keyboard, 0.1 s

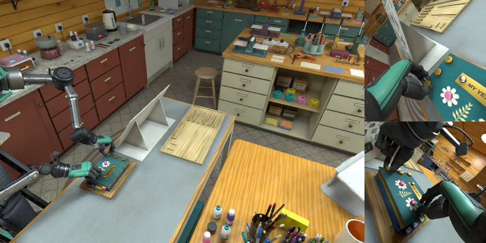R -397 895 723, 41 90 12, 85 -43 29, 2, tips 15 39 124, 23 56 126, 6 56 126, -10 40 66, -21 39 60. L -380 899 879, 1 100 1, -63 1 -77, 11, tips 20 -33 124, 24 -59 125, 5 -59 125, -10 -40 61, -21 -40 55. Base. Camera 977, 1 61 79, 100 -1 0

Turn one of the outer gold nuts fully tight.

R> z18 L> s1 e5 x11 thumb -1 2 1 index 0 -1 1 middle 1 -1 1 little 0 -1 -1
